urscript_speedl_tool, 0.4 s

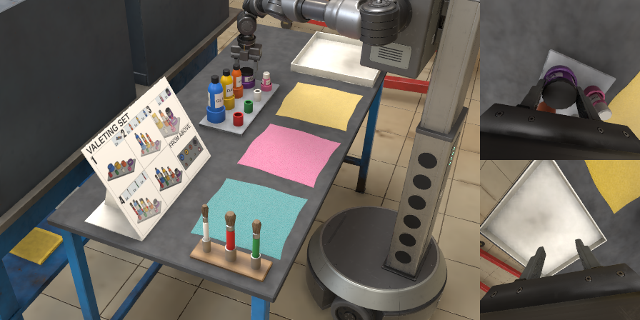R 394 918 2101, 0 100 0, -77 0 -63, 59. L 25 1045 1926, 0 100 0, 97 0 -24, 57. Base. Camera 1110, 0 60 80, 100 0 0

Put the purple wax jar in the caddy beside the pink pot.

speedl(in_tool([0.000, 0.000, 0.000, 0.00, 0.00, 0.00]), a=5) # right
rq_move(119) # right
speedl(in_tool([0.000, 0.000, 0.002, 0.00, 0.00, 0.00]), a=5) # left
rq_move(83) # left
set_base([0.000, 0.000, 0.000])
